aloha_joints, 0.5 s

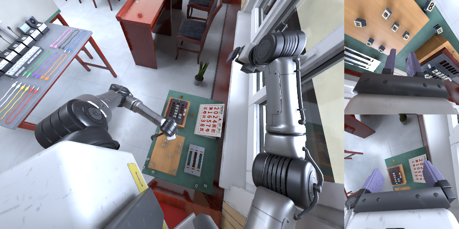R joints 79 -12 -59 57 56 -77 28, 632 206 517, 35 45 -82, 57 -80 -19, 94. L joints 14 45 -63 124 31 -87 46, 265 191 121, 1 0 -100, 36 93 1, 28. Torso joints 510. Base. Head 57 68. Camera 191 48 874, 20 31 -93, 84 -54 0
[0.240, 0.791, -1.107, 2.158, 0.538, -1.522, 0.797, 0.30, 1.385, -0.215, -1.021, 0.990, 0.984, -1.338, 0.485, 1.00, 0.510, 0.000, 0.000, 0.000, 0.998, 1.188]

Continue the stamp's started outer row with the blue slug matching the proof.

[0.265, 0.656, -1.549, 2.183, 0.272, -1.530, 0.272, 0.30, 1.384, -0.214, -1.022, 0.990, 0.983, -1.337, 0.485, 1.00, 0.511, 0.000, 0.000, 0.000, 0.998, 1.188]
